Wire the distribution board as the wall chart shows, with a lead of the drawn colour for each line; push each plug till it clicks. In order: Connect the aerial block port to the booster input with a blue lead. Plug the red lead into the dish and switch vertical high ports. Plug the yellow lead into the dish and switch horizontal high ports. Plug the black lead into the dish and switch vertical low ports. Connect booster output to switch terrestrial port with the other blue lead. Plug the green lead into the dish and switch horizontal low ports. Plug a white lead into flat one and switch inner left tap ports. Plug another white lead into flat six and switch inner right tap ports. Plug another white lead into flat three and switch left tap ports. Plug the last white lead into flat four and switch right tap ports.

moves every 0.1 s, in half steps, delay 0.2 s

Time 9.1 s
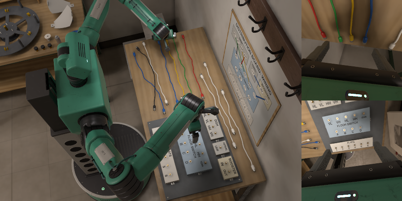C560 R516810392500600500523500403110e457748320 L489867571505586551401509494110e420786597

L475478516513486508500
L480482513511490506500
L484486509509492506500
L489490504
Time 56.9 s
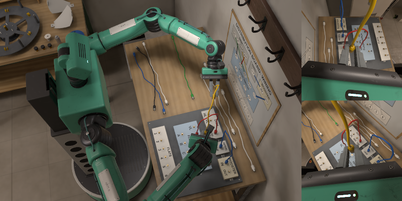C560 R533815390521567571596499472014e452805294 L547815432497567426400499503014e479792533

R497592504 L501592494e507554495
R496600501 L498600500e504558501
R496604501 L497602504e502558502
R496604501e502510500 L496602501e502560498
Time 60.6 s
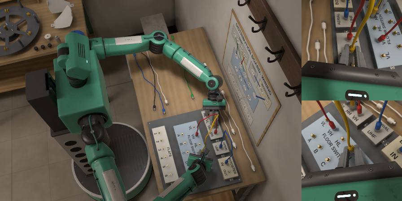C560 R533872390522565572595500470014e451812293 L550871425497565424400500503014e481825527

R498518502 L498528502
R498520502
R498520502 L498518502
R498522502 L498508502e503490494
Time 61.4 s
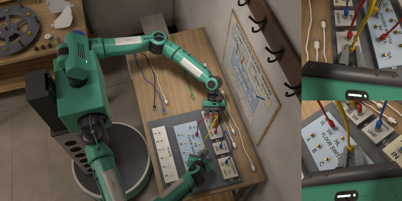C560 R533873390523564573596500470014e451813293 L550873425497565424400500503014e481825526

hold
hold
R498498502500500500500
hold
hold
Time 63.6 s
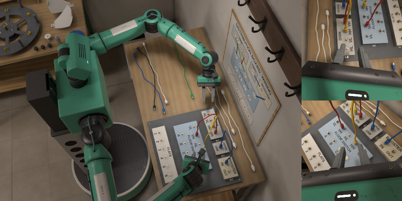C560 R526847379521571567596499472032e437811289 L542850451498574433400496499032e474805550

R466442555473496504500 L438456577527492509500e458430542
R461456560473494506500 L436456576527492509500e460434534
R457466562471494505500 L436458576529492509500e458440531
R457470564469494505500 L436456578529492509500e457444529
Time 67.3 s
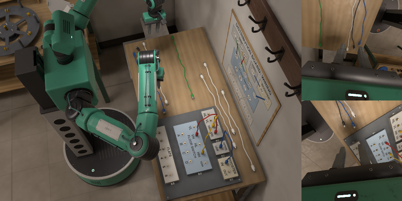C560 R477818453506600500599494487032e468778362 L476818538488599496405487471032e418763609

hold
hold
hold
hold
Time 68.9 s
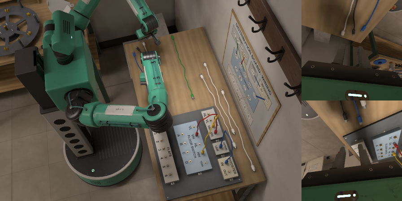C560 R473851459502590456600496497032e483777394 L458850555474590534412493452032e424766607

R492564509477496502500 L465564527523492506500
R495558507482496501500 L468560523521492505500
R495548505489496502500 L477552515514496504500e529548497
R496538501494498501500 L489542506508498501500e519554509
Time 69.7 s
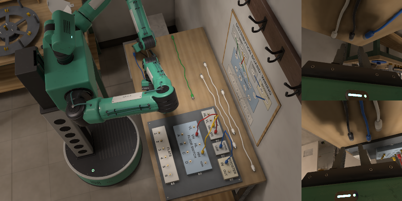C560 R471875462501575434600500502032e489790419 L447875564463575554417500444032e436780603

hold
hold
R500500498 L500498498
R502500498 L501498496
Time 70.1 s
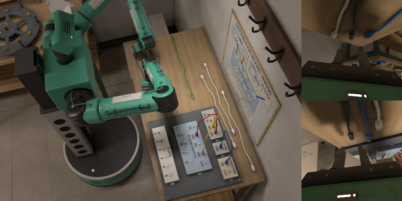C560 R471875462501575434600500502032e489789419 L447875564463575554417500444032e436780603

hold
L498498498
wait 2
R498516489500502500492 L495514505500492500492
R499534484 L492530511500484500500
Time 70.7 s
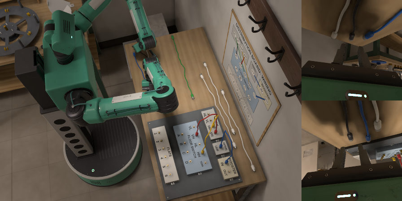C560 R472875462501575434600500502032e489790418 L447875564463576554417500444032e436780603

R500538488 L492534509500486500500
R499532494 L495530503
R497526495 L498526500
R496522497 L498520498e505526505
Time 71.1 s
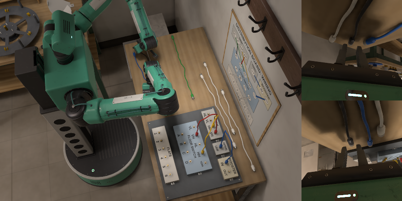C560 R472881460501575434600500501024e490794418 L447880566459575551422500437024e436784605

R498512500 L496512497
hold
hold
R498508500502502500476 L500502500500500500476
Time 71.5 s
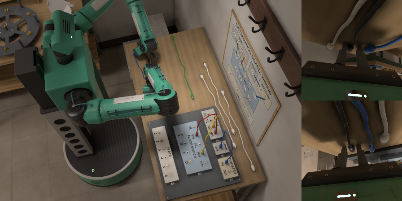C560 R472885460501575434600500501024e491796418 L446885566458575551423500437024e437789605

hold
hold
L500502500
R500504498504500501500 L500500500498500498500
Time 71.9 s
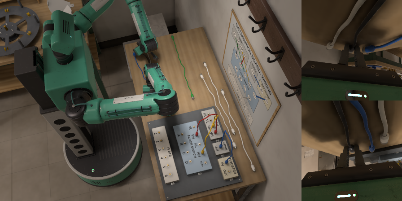C560 R472885460500575434600500500013e491797419 L446885566458575551423500437014e437789605

R500492498512500500500 L500486500491500492500
R500474498522500500500e493472452 L500470500484500485500
R501450496527500498500 L498448498481500483500
R501434496529500499500 L497434493479500482500
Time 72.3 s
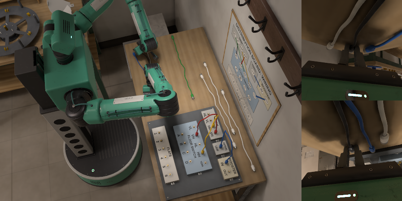C560 R472884460500577436600500500013e491796416 L447884566460578549423500437013e435788607

R503426494531500499500 L501428492477500482500
R509426491531502497500 L506428489477500482500e431472541
R514434488533502495500 L511436484475500482500e438480533
R518444487534504493500 L516444476473500479500e445490528
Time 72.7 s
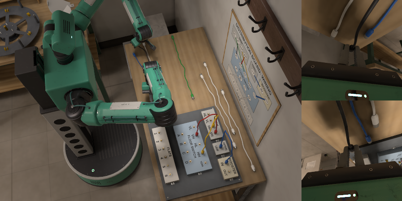C560 R473871459501589455600499500013e487787399 L447871565472589535422500437013e420781618

R525450482534504491500 L526450466473500479500
R532452479532506489500 L534452455473500481500
R534458475532508489500 L539456446475502482500
R537462473532508489500 L542462442475502482500
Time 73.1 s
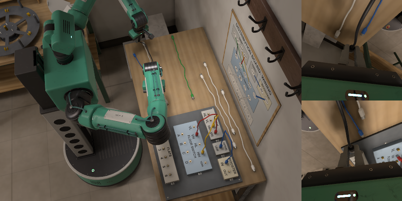C560 R477858457505598480600494497013e479782377 L451858560486598515422499437013e407778624

R539466472530510489500 L544468438475502482500e511498494
R541470470529512486500 L545470436475502482500e516498490
R543470470527514486500e448520435 L547470435476502484500e524498488
R544470469527516486500e449520441 L549470435476502484500e529502484
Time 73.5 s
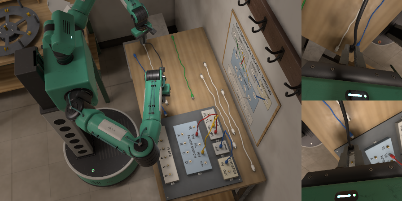C560 R486849451513599503599488488013e467786357 L461849547500600496421498438013e408778624

R546470469527518486500 L552470431476504484500e533502481
R543468471526518488500 L552470427478504484500e541502474
R543468472524518488500 L557470424480502487500e545500471
R541468474522520487500 L559470420480504487500e550502466
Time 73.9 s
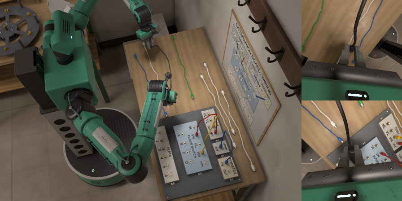C560 R496843444524595522595482473013e455791343 L472843532512597478420496441013e413777620

R539468474522520489500 L560468418480504487500e553504460
R537468473522520491500 L560468418482504487500e553506458
R536468475522522491500 L560470418482504487500e552504456
R536468475520522491500 L562468419482504485500e550506453
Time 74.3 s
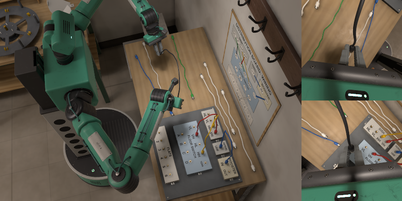C560 R506836438536587534588480456013e446796335 L486836515520591464418496443013e424777612

R534468479519522493500 L562468419482504487500e551508449
R529468482519522495500 L560468418484504489500
R525468484515520494500 L560468418485502490500
R521468485513520494500 L562470419487502490500
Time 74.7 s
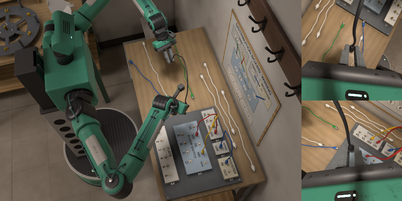C560 R514829433547579540578484439013e440798331 L500829496527583451415496447013e436778602

R518470487513520496500 L559472420489504490500e548508431
R518474489513520496500 L559476420489504490500e544510428
R516480490512518498500 L559478420489502490500e545516422
R513484492511516498500 L561482421491502492500e544522418
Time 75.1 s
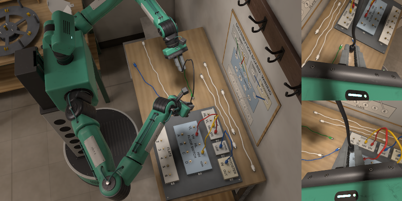C560 R520823429556572541567489426013e438799330 L514823478531576443414497450013e447780587

R509484493509514497500 L561486421493502493500e540522413
R507486495507514497500 L559488420493502493500e537526409
R502488498506512499500 L559488420495502495500e532526400
R502490500506510499500 L559488420495500495500e527526393
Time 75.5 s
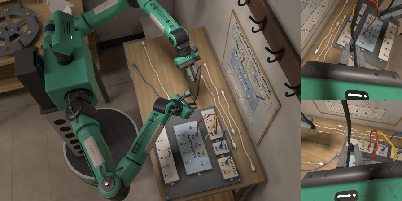C560 R524819426562568539557495418013e437799330 L528819459534570437412499452013e456783570

R502494498504510499500 L555494424495500495500e521530394
R500504500504508501500 L549506433e515534397
R498534502502506500500 L534534455498500498500e510540427
R498566502 L518564477498500498500e508546461
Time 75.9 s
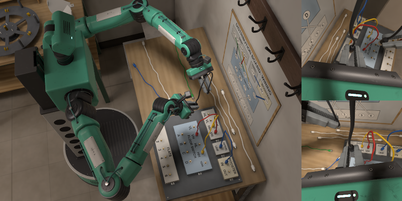C560 R525818426566566536549499413013e438799330 L542817441535567434412499453013e462789548

R498588502 L507586493e508554485
R497598504500500500500 L500596500e507556497
R498604502 L496602501e507560497
R496604499 L496602501e503560496
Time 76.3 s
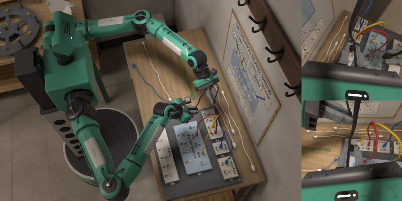C560 R525831425567566535547500412013e437802329 L548830434535566433412500453013e464798538

R496600499 L496598501e503558492
R496592501 L496590501
R496576501 L495574503
R498556502 L495554503
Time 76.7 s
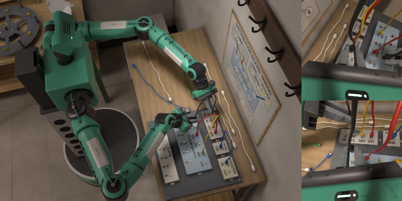C560 R525854425567566535547500412013e437807329 L548853434535565433412500453013e464810539

R498528502e509498506 L495528503
hold
L498496502
hold
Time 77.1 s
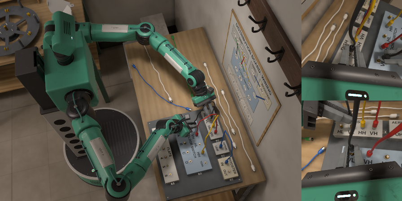C560 R525868425567566535547500412013e439810330 L548866434535566433412500453013e464818538

R498498502
hold
L495496503
R497496504 L495494505
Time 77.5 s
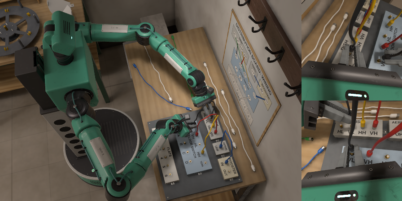C560 R525868425567566535547500412013e439809330 L548866434535566433412500453013e464818538

hold
hold
hold
hold
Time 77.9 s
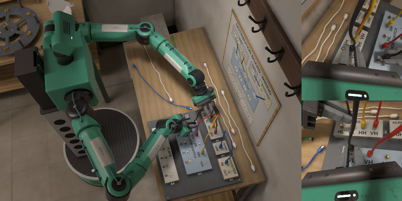C560 R525867426567566535547500412013e440809330 L548866434535566433412500453013e464818538

hold
hold
hold
hold
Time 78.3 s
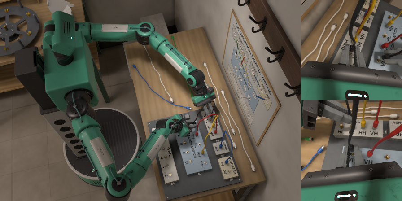C560 R525867426567566535547500412013e440809330 L548866434535566433412500453013e464818538

hold
hold
hold
hold
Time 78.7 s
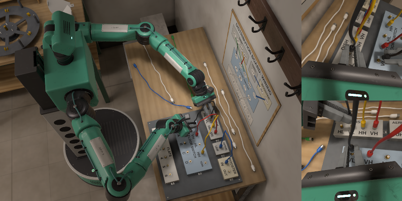C560 R525867426567566535547500412013e440809330 L548866434535566433412500453013e464818538

hold
hold
hold
hold
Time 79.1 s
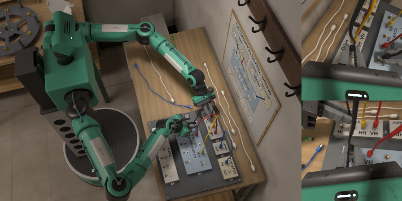C560 R525867426567566535547500412013e440809330 L548866434535566433412500453013e464818538

hold
hold
hold
hold
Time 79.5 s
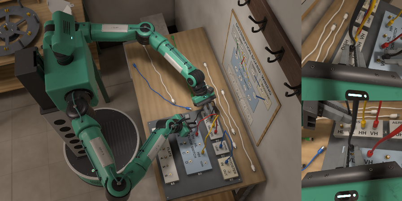C560 R525867426567566535547500412013e440809330 L548866434535566433412500453013e464818538

hold
hold
hold
hold
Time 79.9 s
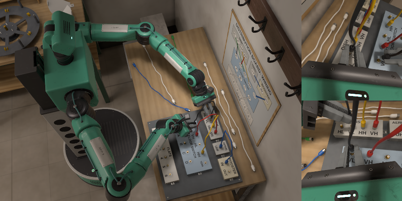C560 R525867426567566535547500412013e440809330 L548866434535566433412500453013e464818538

hold
hold
hold
hold
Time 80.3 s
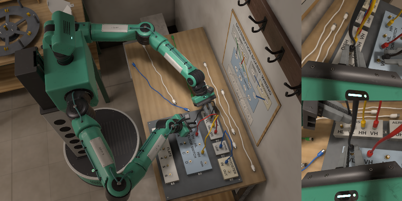C560 R525867426567566535547500412013e440809330 L548866434535566433412500453013e464818538

hold
hold
hold
hold
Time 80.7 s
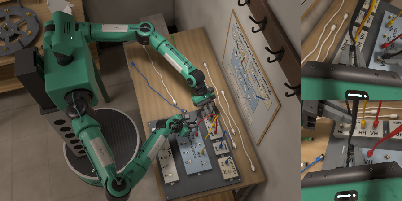C560 R525867426567566535547500412013e440809330 L548866434535566433412500453013e464818538

hold
hold
hold
hold
